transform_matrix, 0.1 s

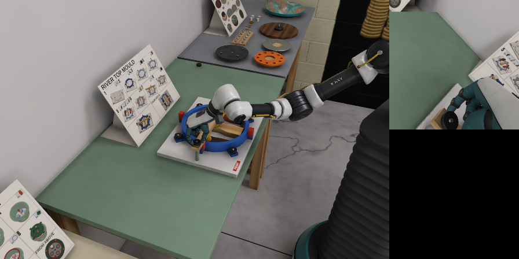R 540 -559 116, 0 0 -100, 65 -76 0, 11, tips 9 29 124, 21 65 126, 6 44 70, -10 42 62, -22 41 56. Base. Camera 1229 200 970, -53 -59 -61, -74 67 -1
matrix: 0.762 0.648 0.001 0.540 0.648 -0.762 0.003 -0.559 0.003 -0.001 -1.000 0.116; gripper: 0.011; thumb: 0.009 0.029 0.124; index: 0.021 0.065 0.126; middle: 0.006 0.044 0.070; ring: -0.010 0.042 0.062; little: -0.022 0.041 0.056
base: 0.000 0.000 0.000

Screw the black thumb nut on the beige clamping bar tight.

matrix: 0.762 0.647 0.000 0.539 0.647 -0.762 0.003 -0.559 0.002 -0.002 -1.000 0.116; gripper: 0.000; thumb: 0.018 0.041 0.121; index: 0.018 0.052 0.122; middle: 0.006 0.044 0.069
